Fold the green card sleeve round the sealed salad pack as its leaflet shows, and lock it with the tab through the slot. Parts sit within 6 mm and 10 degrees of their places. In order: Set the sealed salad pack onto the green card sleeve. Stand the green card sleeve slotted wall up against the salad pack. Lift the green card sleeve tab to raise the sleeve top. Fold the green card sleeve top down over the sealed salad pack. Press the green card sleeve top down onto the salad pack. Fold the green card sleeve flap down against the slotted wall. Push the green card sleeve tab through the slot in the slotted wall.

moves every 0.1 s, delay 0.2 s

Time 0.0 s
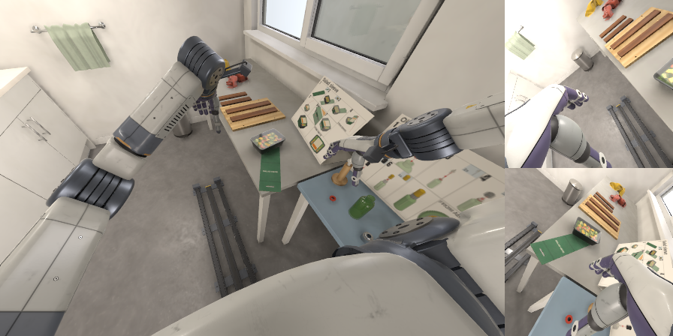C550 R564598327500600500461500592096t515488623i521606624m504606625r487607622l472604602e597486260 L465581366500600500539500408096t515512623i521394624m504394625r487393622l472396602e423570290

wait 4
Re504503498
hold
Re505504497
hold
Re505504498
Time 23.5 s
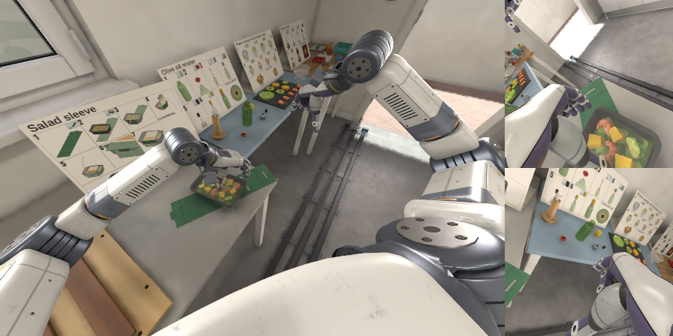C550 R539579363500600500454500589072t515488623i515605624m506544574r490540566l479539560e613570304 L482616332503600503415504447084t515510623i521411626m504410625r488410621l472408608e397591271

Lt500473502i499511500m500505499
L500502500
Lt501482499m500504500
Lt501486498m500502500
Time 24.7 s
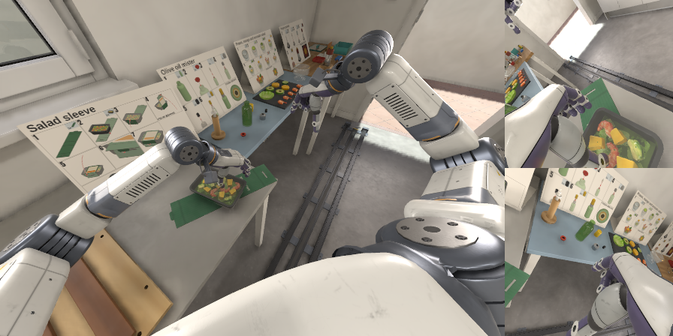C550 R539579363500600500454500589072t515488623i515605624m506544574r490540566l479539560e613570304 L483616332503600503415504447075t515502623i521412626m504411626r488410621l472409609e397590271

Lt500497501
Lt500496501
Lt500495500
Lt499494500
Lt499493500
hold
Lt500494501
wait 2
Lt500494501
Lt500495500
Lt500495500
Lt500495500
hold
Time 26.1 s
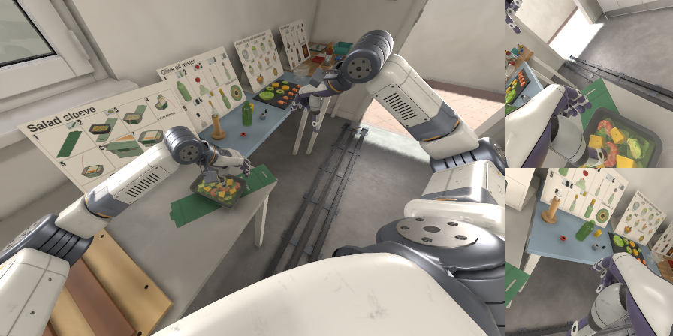C550 R539579363500600500454500589072t515488623i515605624m506544574r490540566l479539560e613570304 L483616332503600503415504447068t515494624i521412626m504411626r488410621l472409609e397590271

hold
hold
hold
hold
Lt501497500
hold
hold
hold
hold
Lt501498500
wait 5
L499502500t501499501i500499500l500499500
L499497500t501512501i500487500m500488500r500488500l500492496
L498492499500498499500t501525496i500477496m500480498r500476496l500480489
L495489498500495499500t500531489i500469486m500468488r500470490l498471480
L492489497500492499500t502525487i500477486l498477483
L488493495500487500500t500514491i500487491
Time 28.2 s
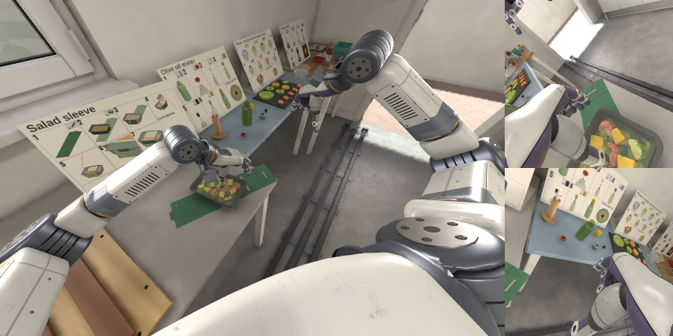C550 R539579363500600500454500589072t515488623i515605624m506544574r490540566l479539560e613570303 L482614331503600503415504447092t516507625i521398625m504400626r488398621l473402606e397590271

L485497494500484500500t498505496m500495497r500495496
L483500493500482499500t498501499
L483501493501481499500m500499499
L483501493501481500500
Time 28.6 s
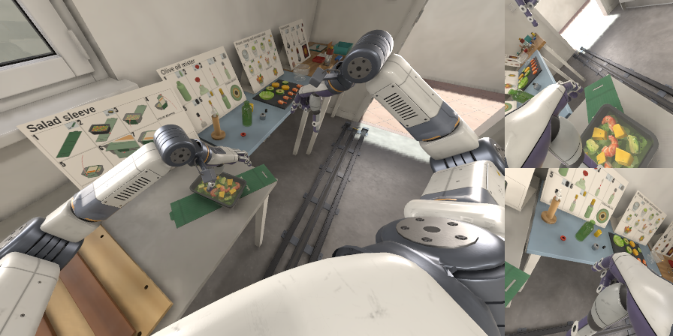C550 R539579363500600500454500589072t515488623i515605624m506544574r490540566l479539560e613570304 L478611330503600503425505434096t516531613i521376612m504377614r488377611l471380589e393589268

L484500494500482500500
L485500495500484500500
L489500496500488500500
L493500497500493500500
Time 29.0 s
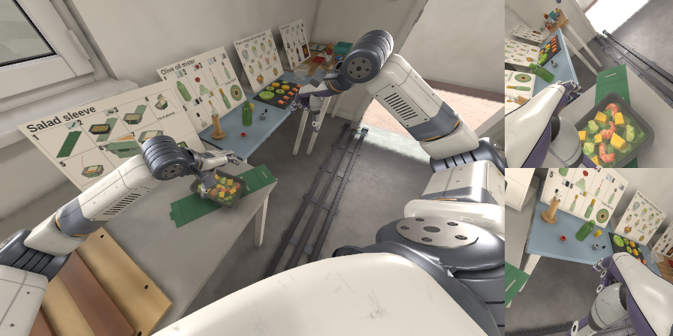C550 R539579363500600500454500589072t515488623i515605624m506544574r490540566l479539560e613570304 L471612327503600505445506417096t515531612i521376612m504376613r488375610l471379589e389592263

hold
hold
L501501500
hold
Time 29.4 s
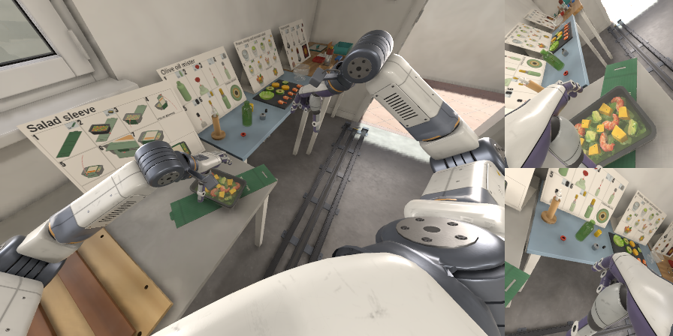C550 R539579363500600500454500589072t515488623i515605624m506544574r490540566l479539560e613570304 L468611326503600506455506411096t515531612i521376612m504376613r488375610l471379589e388592261

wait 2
L500501500
L500507500
L500514500
L500520499
L499522500
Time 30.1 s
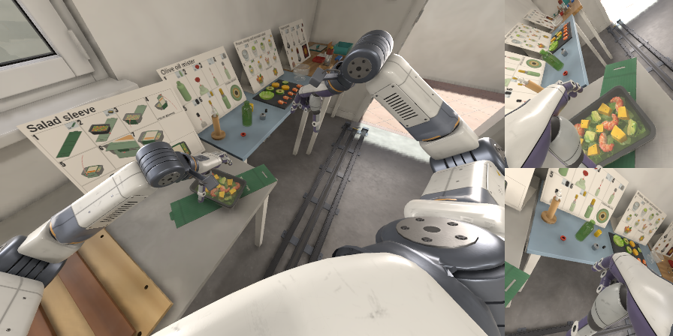C550 R539579363500600500454500589072t515488623i515605624m506544574r490540566l479539560e613570304 L468613326503600506455506411096t515531612i521376612m504376613r488375610l471379589e388593261

L499520500
L499516500
L500509500
hold
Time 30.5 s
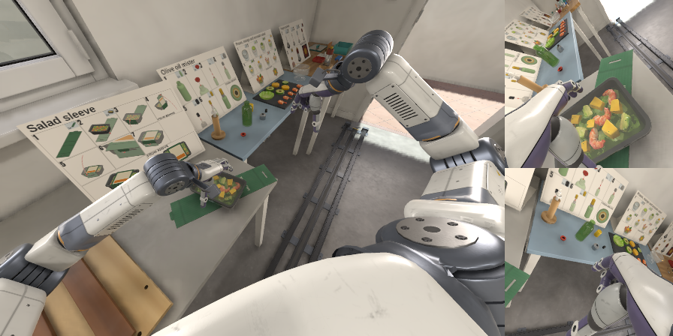C550 R539579363500600500454500589072t515488623i515605624m506544574r490540566l479539560e613570304 L468621326503600505455506411096t515531612i521376612m504376613r488375610l471379589e388597258

hold
hold
Lt500494504i500511508m500509507r500509507l501509508
Lt500488507i500513509m500512508r500512508l501511510
Li500514509m500512508r500512508l501511509
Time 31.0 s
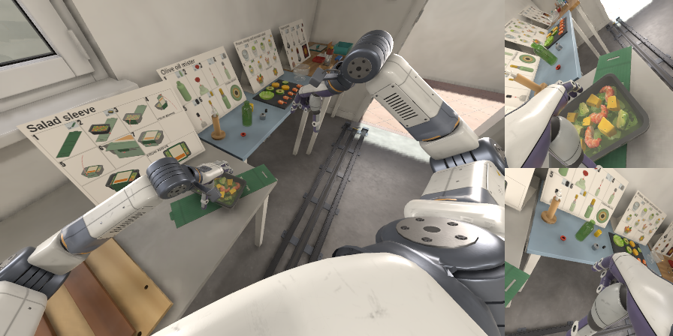C550 R539579363500600500454500589072t515488623i515605624m506544574r490540566l479539560e613570303 L468623326503600505455506411096t515531612i521376612m504376613r488375610l471379589e388598257

Lt500493504i500501499m500512506r500512506l501510507
Lt500502500i500501499m500505502r500499500
Lt500503497i500509503m500498498r500501500l500502502
Lt500495501i499512506m500498498r500501500
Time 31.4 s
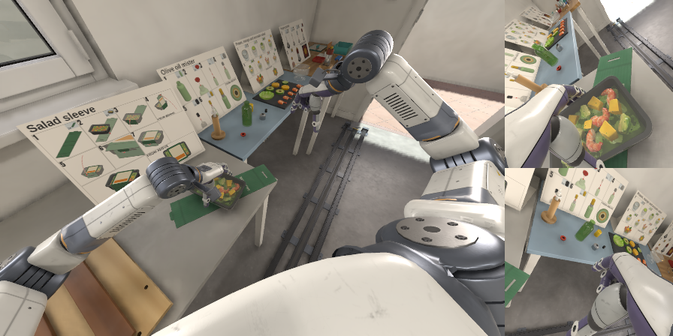C550 R539579363500600500454500589072t515488623i515605624m506544574r490540566l479539560e613570304 L468622326503600506455507411096t515521619i521384619m504388622r488388619l472393600e388598257

Lt500488503i499514506m500503500
Lm500504501
Lt501489503i500516505m500506502l500501501
Li500517506m500505502l500502501
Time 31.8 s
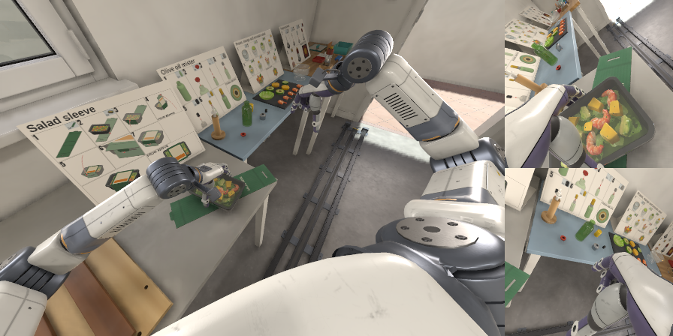C550 R539579363500600500454500589072t515488623i515605624m506544574r490540566l479539560e613570304 L468623326503600506455506411096t515518619i521389621m504389621r487389619l472396602e388598257

Li499518506r500501500
Lt500493502
Lt499493502i499518506
hold
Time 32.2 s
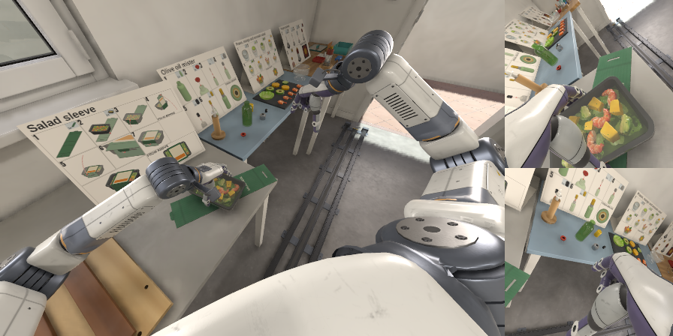C550 R539579363500600500454500589072t515488623i515605624m506544574r490540566l479539560e613570304 L468622326503600506455507411096t516515620i521387621m504392623r487390619l472398604e388598257

hold
L500500500
L500497500
L500493500
L501489501
L501488501t498493501i499520506
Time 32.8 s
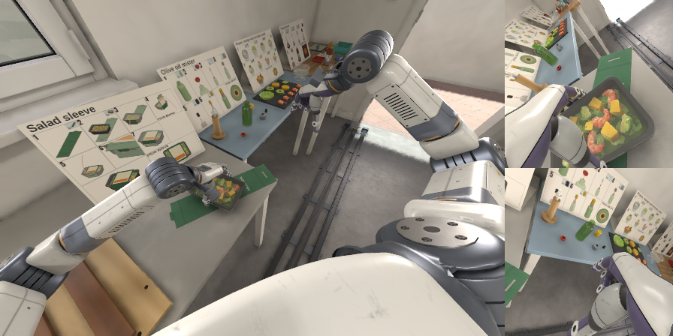C550 R539579363500600500454500589072t515488623i515605624m506544574r490540566l479539560e613570303 L468622326503600505455506411096t516516621i521387621m504392623r487390619l472398604e388598257

L501490500
L500493500
hold
hold
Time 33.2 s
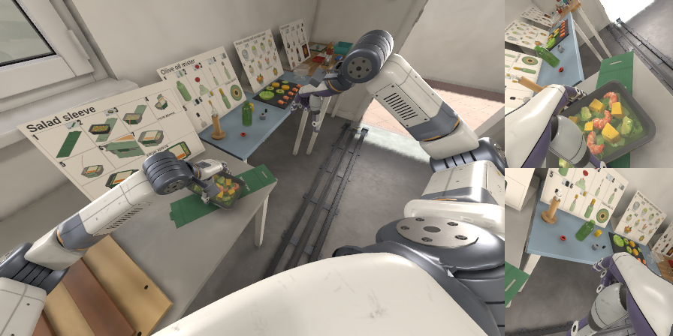C550 R539579363500600500454500589072t515488623i515605624m506544574r490540566l479539560e613570303 L468618326503600505455506411096t515516620i521389622m504392624r487390619l472398603e388596259

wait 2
L504499502500503500500
L509499504500507500500
L513499507500510500500
L515499508500512500500e506493511
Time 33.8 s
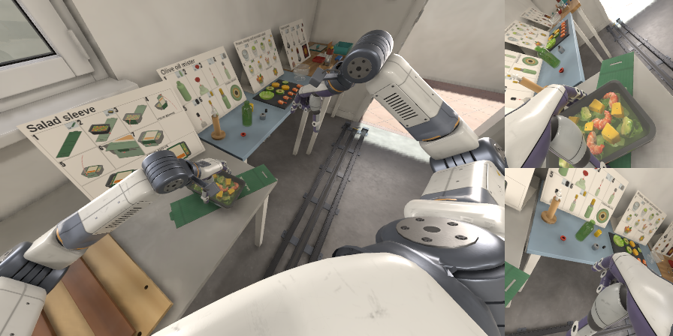C550 R539579363500600500454500589072t515488623i515605624m506544574r490540566l479539560e613570303 L468618326503600505454506412096t515516620i521389622m504392624r487390619l472398603e389596259

L516499509500513500500e507493512
L518499510500515500500t498494502m501504501r500499500e510494514
L519499510500515500500e511495514
L519500510500515500500e512495514
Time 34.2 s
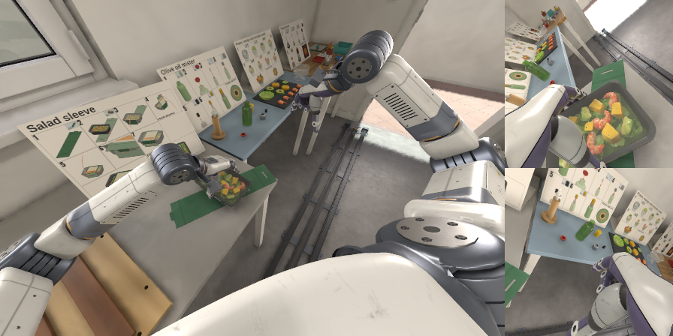C550 R539579363500600500454500589072t515488623i515605624m506544574r490540566l479539560e613570303 L474618329504600504440506420096t515516620i521389622m504392624r487390619l472398603e391594263

L519500510500515500500e513495514
L519500510500515499500e515496514
L517500509501514499500e515496513
L515500509501513500500
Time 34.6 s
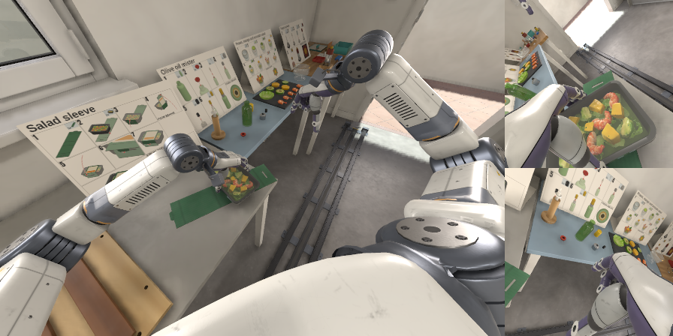C550 R539579363500600500454500589072t515488623i515605624m506544574r490540566l479539560e613570303 L482618333504600503425505435096t514517620i522389622m504392624r487389619l472398603e397592269

L513500507500511500500
L512500506500509500500
hold
L502499501
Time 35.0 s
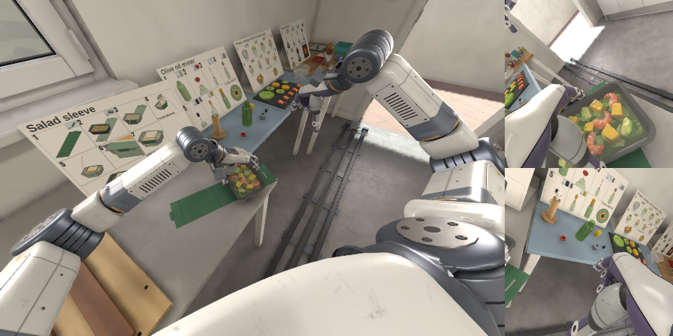C550 R539579363500600500454500589072t515488623i515605624m506544574r490540566l479539560e613570303 L488619337505600503414506450096t514517620i522389622m504392624r487389619l472398603e403590274

hold
hold
Lt500493501r500501501
L500500500
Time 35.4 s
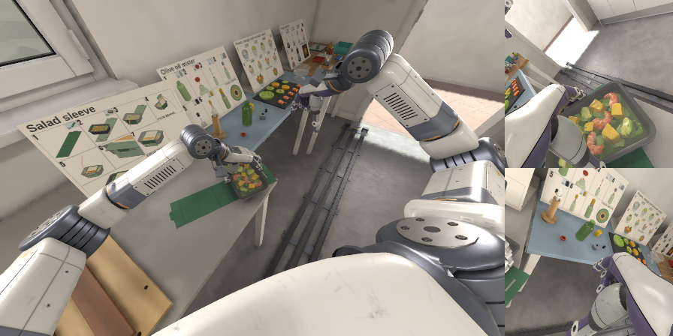C550 R539579363500600500454500589072t515488623i515605624m506544574r490540566l479539560e613570303 L490619338505600502412506453096t514517620i522389622m504392624r487389619l472398603e404590276

L500503500
L500506500m500503500r500502501
L500507500
L500506500
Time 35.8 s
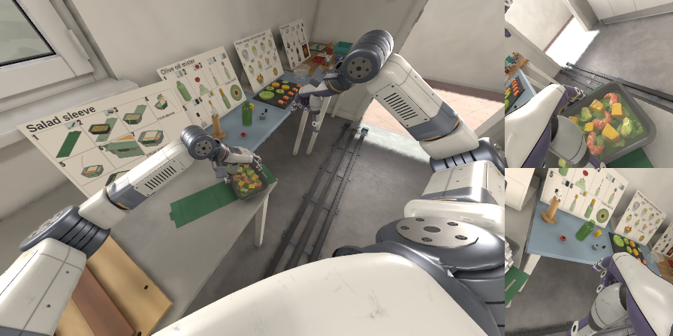C550 R539579363500600500454500589072t515488623i515605624m506544574r490540566l479539560e613570303 L490620338505600503412506453096t515517620i522390622m504393624r488390620l472398603e404590275

L500504500i499519505r500502501
hold
Li500517505r500503501
hold
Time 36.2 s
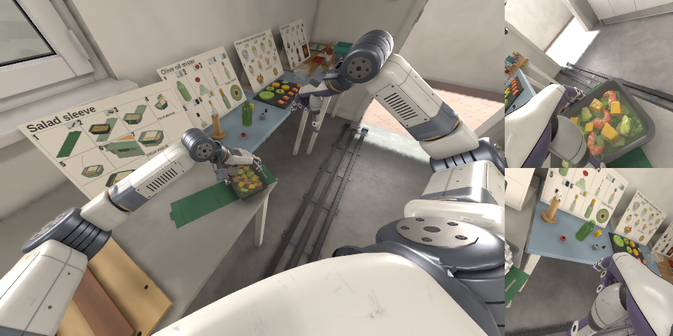C550 R539579363500600500454500589072t515488623i515605624m506544574r490540566l479539560e613570304 L490622338506600503412507453096t515517620i521390622m504393624r487391621l472398603e405591275

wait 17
Lt498494501i500518505m499503500r500503501
hold
hold
hold
hold
hold
L500499500500500500500
hold
hold
hold
L500499500500500500500
Li500516505m500502500r500504501
hold
hold
Lr500505502
R497504499t500510501i500484501 L500500500t502496502i500509503m500501500r500503501
R489512496t500512501i500482498 Lt500499500i500501500m500501500r500500499
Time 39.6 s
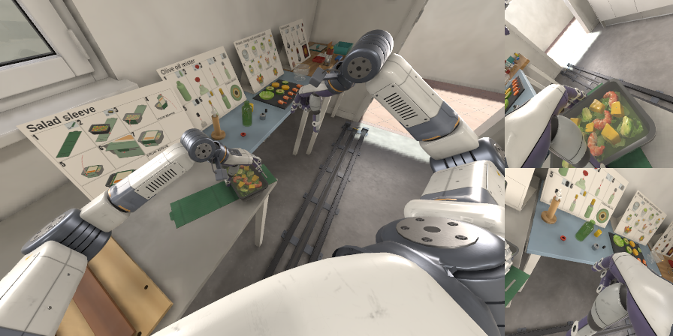C550 R539579363500600500454500589072t515488623i515605624m506544574r490540566l479539560e613570303 L490621338507600503412508453096t515518619i521390623m503393624r487393621l472398603e404592274

R481522494500499500500t500513501i500485495 Lt500502499i500498499m500498499r500498499l500498499
R475529492500498500500t500510496i501487483 Lt503504498i500496498m500496498r500495498l500496497
R473531492t500511490 L500497500500500501500t503508496i500488491m500490493r500486492l500491494
R476529492500499500500t501512483i500497492 L500491500499501502500t503516487i500485489m500488492r500485489l498483486
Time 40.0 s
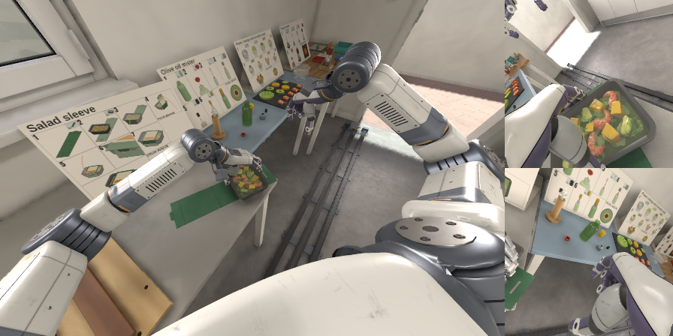C550 R534585361500600500453500588049t515501624i515585620m506544574r490540566l479539560e612572304 L490622338507600503412508453096t516520618i521388622m503392623r487392621l472397603e404592275

R483521494t501510490i500500499 L499484499499500502500t496511491i500490491m500485490l498485487
R491510497t499507501i501492497m500500498r500501498l500500498 L498478498499498501500t496503496i500494495r500492494
Rt499501498i500499498m500499500r500501500l501500500 L495476496499495501500t497498500m501494496r500495496l499496495
Rt500502497i501497498m500500499r500500499l501500500 L490477494499491502500t499499501l500498498
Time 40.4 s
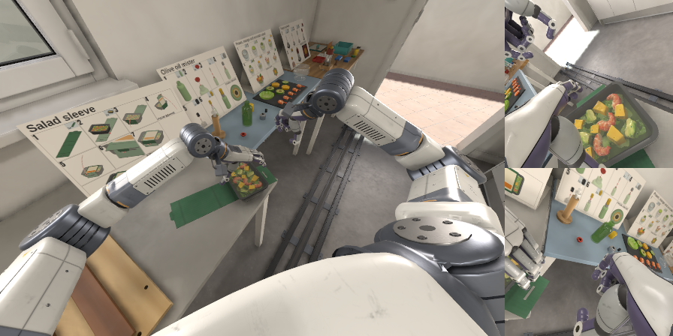C550 R525595358500600500452500588031t516516610i516578609m506544574r490540566l479539560e608578306 L490617338505600502412505453096t517535608i521375611m503376613r487376610l470380589e404589276

Rt500499494i499504501m500500501r500500501l500500501 L486482493499488503500
L486487493498488502500
L490492494498491502500
Ri500501500 L495496497
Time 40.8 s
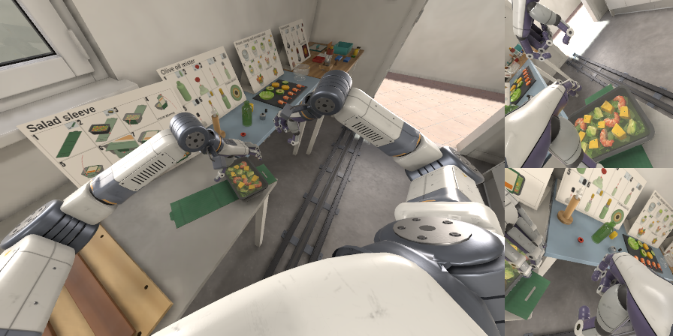C550 R525595358500600500452500588028t516517608i516576607m506544574r490540566l479539560e607579307 L486609335502600501419503442096t515533609i521373610m504373611r487372607l470377586e401585276

hold
L500500500500500500500
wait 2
Lt500499501i499503502m500505502r500501501
Lt502493506i497509507m499530506r500520508l500506506
Lt502487510i495514511m500568490r500561503l503535519
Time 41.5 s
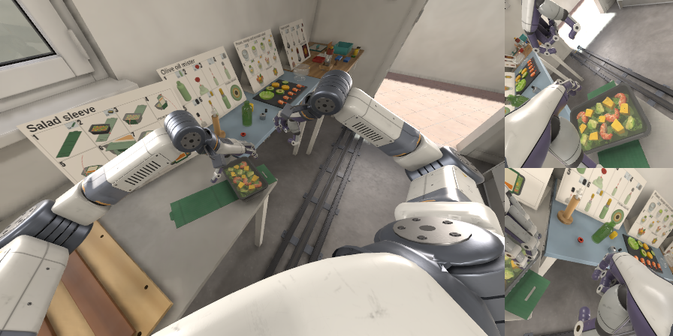C550 R525595358500600500452500588030t516516607i516578608m506544574r490540566l478539560e607579307 L484607334501600500422501437096t515533609i521373610m504373611r487372607l470377586e399584275

Lt499482511i495517510m502572467r502580473l507571507
Lt501486508i497514507m503547460r503561454l508574473
Lr502526463l506545458
Lt500496501r501505484l502512467
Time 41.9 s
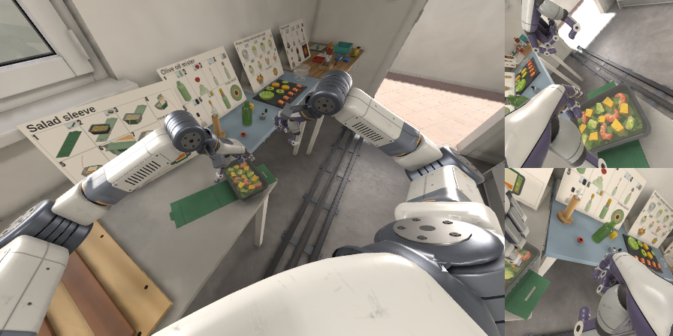C550 R525595358500600500452500588030t516516607i516578608m506544574r490540566l478539560e607579307 L484607334501600500422501437094t516521619i516385620m504439602r487435608l473417605e399584275

Lm500501497l500501489
R500501500 L499500500500499500500t498495501i499504500r500500495l500499495
R497511498 L491501496500493501500t499485502i500512501
R493523496 L482503490500485502500t500483498i500510500
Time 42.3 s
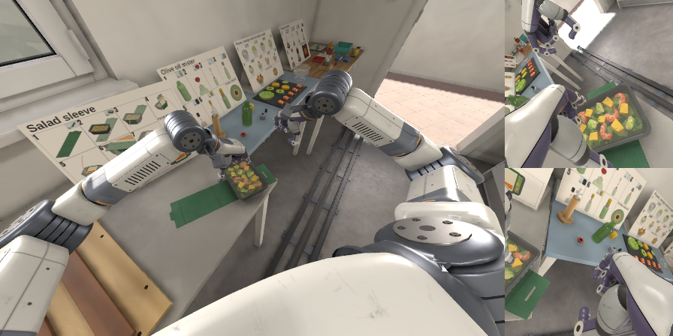C550 R525595358500600500452500588030t516516607i516578608m506544574r490540566l478539560e607579307 L484607334501600500422501437070t516512623i515398625m506456575r490460570l478461562e399584275

R489536494 L472504485500477503500t500486495i500506498
R487544493 L466504482500471504500t500490488i500507489
R488548493 L463505481500469504500t501490485i501511482
R491548494 L463505480500468504500t500495491i501510485
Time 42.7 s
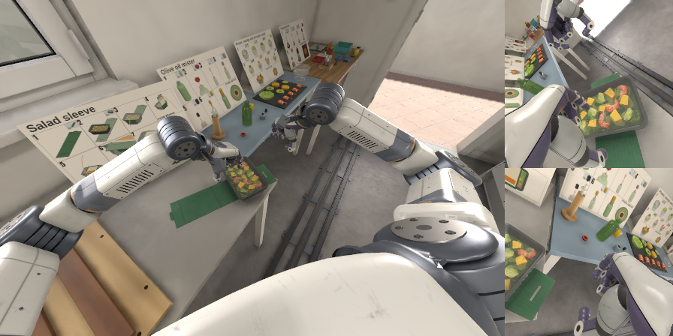C550 R522603357500600500452500588030t516516607i516578608m506544574r490540566l478539560e607582305 L477608331499600500435499424046t515494622i515410625m506456575r490460566l478461560e394584272

R494544496 L462505480500467505500t500494493i500503492
R496536498 L462505480500467505500t499499499i499500500
R498522499 L462506480500468505500t500493499i500505500m500500498r500499498l501500498
L462506480500469505500t500498499i500503499m500500499r500499500l501500500e491501489
